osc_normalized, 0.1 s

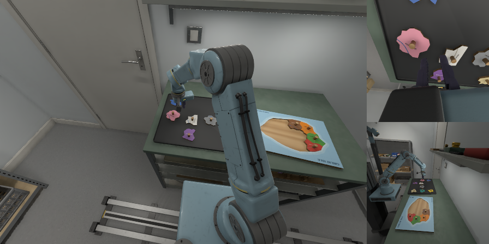R 539 285 82, 0 -1 -100, 38 -92 1, 22. Base. Camera 14 194 637, 61 8 -79, 13 -99 0

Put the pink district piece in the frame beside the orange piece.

[-0.002, 0.074, -0.028, 0.004, 0.002, 0.040, 0.38, 0.000, 0.000, 0.000]
